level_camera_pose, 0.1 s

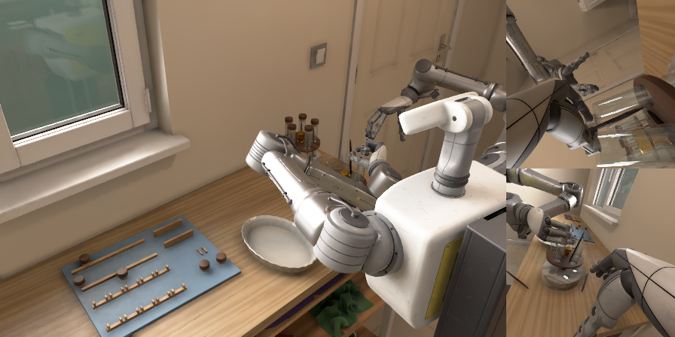R 459 774 1409, -12 93 -35, -97 -18 -16, 104, tips 9 -10 133, 25 112 135, 6 113 135, -11 113 131. L 318 754 1282, -63 13 77, -75 14 -64, 3, tips 17 -37 122, 19 -65 124, 7 -47 75, -11 -45 67. Base. Camera 1799, 0 54 84, 100 1 0
R615694602488593465403482484104t500500500i500500500m500500500r500500500 L580689570437513577425514436003t500500500i500500500m500500500r500500500 B500500500

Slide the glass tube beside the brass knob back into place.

Lt500501500m500500504r501501503
